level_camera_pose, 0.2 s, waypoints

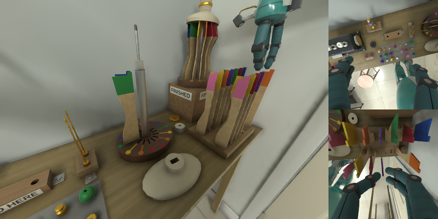R 263 23 321, 13 99 -8, 80 -6 59, 10, tips 0 -14 145, 12 13 147, -12 13 146. L -380 -72 24, 0 100 1, 95 0 33, 126, tips 0 75 145, 12 -74 147, -12 -74 147. Base. Head -19 27. Camera 1054, 0 45 89, 100 0 0
R566506330513599492580494559010t500500500i500500500m500500500 L405482256500600501595500533126t500500500i500500500m500500500 B500500500 E500500

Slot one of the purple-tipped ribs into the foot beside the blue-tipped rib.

R566509330513599492580494559010i500499500m500499500 L405482256500600500595500532126 B500501500 E500499
